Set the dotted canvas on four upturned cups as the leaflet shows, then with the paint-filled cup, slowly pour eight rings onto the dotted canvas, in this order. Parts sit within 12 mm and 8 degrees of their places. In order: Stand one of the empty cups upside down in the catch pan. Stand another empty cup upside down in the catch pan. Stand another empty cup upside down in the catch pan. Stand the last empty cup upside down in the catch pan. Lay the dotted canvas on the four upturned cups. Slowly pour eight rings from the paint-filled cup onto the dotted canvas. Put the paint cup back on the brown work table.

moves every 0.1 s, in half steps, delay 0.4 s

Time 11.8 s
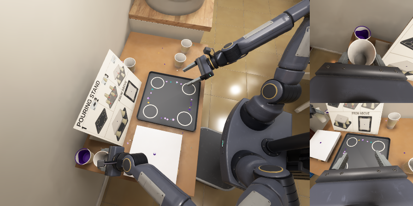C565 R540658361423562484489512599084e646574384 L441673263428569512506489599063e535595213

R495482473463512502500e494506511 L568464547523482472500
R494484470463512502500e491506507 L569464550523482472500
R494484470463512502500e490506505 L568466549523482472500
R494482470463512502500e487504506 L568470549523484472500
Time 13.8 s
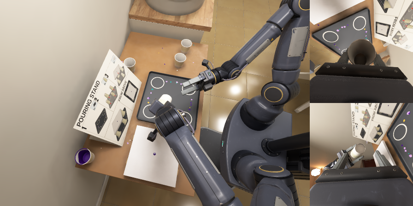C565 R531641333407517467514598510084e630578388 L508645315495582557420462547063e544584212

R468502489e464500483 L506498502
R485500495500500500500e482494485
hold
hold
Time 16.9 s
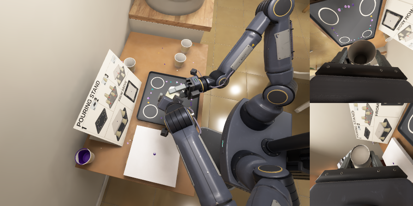C565 R516641325405511469513599495053e612584387 L517644322500575566412469536092e542588210

R487514500524494498500 L495460441493508513500e523498459
R483520500531492496500e490476469 L492464427489514519500e525502452
R478522503536490494500e487464453 L486486425487518525500e525500458
R477522505538490494500e485468452 L485506433486520529500e526496469
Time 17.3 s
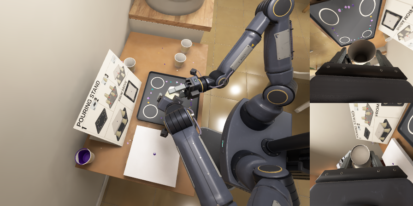C565 R515641325406512469513599497053e611584387 L517643320500575566412469536092e542587209

R477524505540490495500e482474454 L484516437485522531500
R479524505540490495500e479476450 L485520442483522530500
R479524505538492494500e477476450 L485520442483520530500
R479524505538492494500e477482450 L485520442483520530500
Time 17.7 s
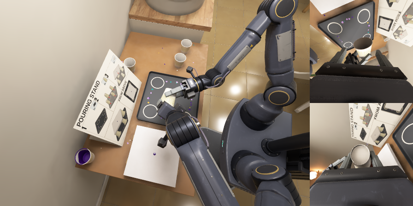C565 R511645325408521467515597518053e609579381 L515637307496580560420461546092e548586200

R479524505537490496500e476484447 L485520442485520531500
R477524505537490496500e474484442 L485520442485520531500
R477524505540490495500e473486438 L485518442483520530500
R478524507540490495500e475490438 L484518443483520530500
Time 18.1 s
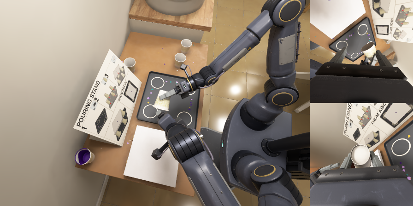C565 R506650327411533468516587546053e605574372 L511641294486584552439452562092e554585194

R478522509538490494500e473492438 L483518441483520530500
R478522509538492494500e471496437 L483518441484522533500
R478522507537492496500e473500433 L484518443485522531500
R478524507537490496500e473504433 L486518444483520530500
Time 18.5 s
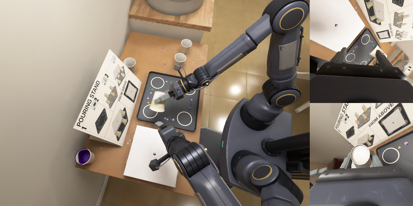C565 R501656327415544473515571569053e600571360 L507645282475586545460448576092e561585188

R478524507540490495500 L484516443483520530500
R482534509540492495500 L484514443485520531500
R485548507537490496500e460526416 L484516443485520531500
R489564507537490496500e453538409 L484516443483520530500
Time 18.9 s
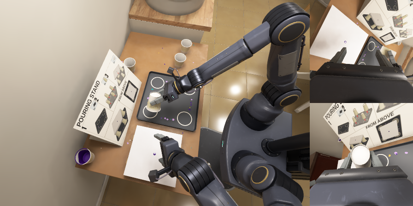C565 R496661329418554481512548587053e595570347 L503650270463583540484451586092e568585182

R494574506533492497500e451550404 L485516446483520530500
R498572506529494497500e457556406 L485516446485520531500
R501552504520496498500e471546426 L486516444485520531500
R503528503511498500500e485528459 L486514444485520531500
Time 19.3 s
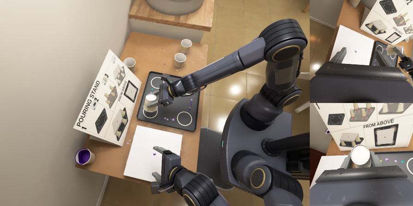C565 R491669330421561491506522597053e588573332 L499653258450578537507461592092e575587176

Re493512483 L486514444483520530500
L486514449484520528500
L487512453486518527500
L489510460488514523500
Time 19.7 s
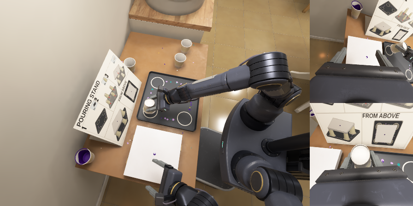C565 R490683331423564500501502600053e580583314 L495657246439571537528475593092e582592170

L494506475492510516500e514528484
L496502486495506509500e508520488
L500500494e504510495
hold
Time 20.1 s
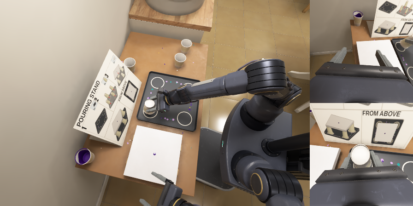C565 R490684332423564501501500600053e579585312 L492660235431561539544493589092e589599164

hold
hold
hold
hold
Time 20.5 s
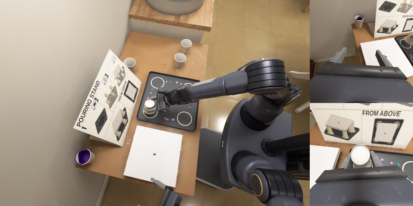C565 R490684332423564501501500600053e579585312 L491661231429557540549500587092e591603162

L503498503
hold
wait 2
R502508501
R504516501
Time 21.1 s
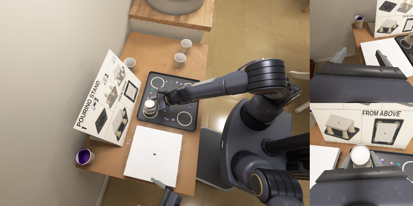C565 R490684331423564501501500600053e579585312 L491661231429558540549500587092e591603162

R504524501
R504528501501500498500
R502528501
R502520501
R504510501
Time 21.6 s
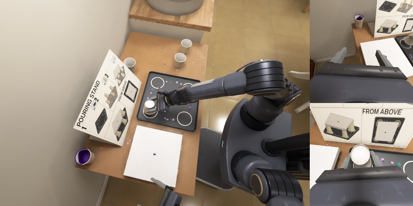C565 R490686331423564501501500600053e578586311 L491661231429558540549500587092e591603162

hold
hold
hold
R502498501498500499539 L502496501500500500492
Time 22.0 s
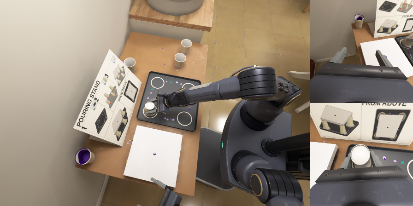C565 R490691331424564501501500600053e576590309 L491661231429558540549500587092e591603162

hold
R502498501
hold
hold
hold
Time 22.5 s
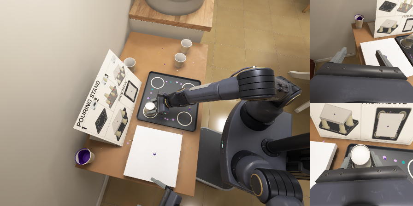C565 R491692331424565500501500600053e575590310 L491661231429558540549500587092e591603162

R506494500 L506498506503500499500
R513484500 L509494516505500498500
R527466503 L515490531511500493500
R542450506 L521484550517498489500
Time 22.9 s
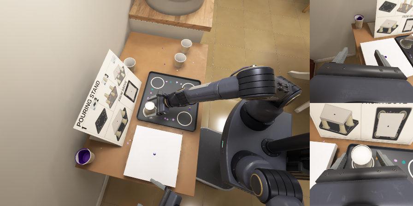C565 R491692331424565500501500600092e575590310 L491661231429558540549500587084e591603162

R555444524499506502500 L527478567523498483500
R565454550500514500500e542460489 L532472579528498480500e476498507
R566470576500520500500e530474492 L535472582531498479500e473498505
R566482591500524500500e518482504 L535472587531498479500e470494508
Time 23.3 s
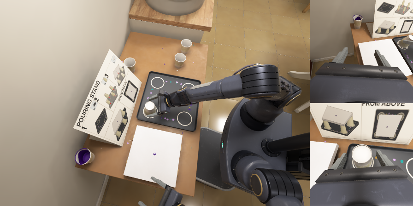C565 R493689331424565500501500600092e578587310 L492660234430558542549496587084e591602162

R562492600500526500500e508486520 L535472587531498479500e468488514
R560496600501524498500e504490525 L535472587531498479500e468484518
R561496598501524498500 L534470584531498479500e467480522
R562496600500526500500 L534470584531498479500e467474529
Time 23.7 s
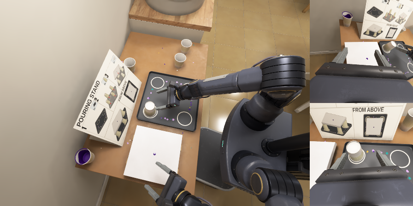C565 R505680340424565506509500600092e586578310 L498656249437558552545473585084e587601164

R561494598500526500500 L535470582531498479500e469468534
R563494598498526499500 L536470585531498479500e461486527
R563494598498526499500 L536470585531496479500e445518512
R561496598501526498500 L533470582531496479500e425554501
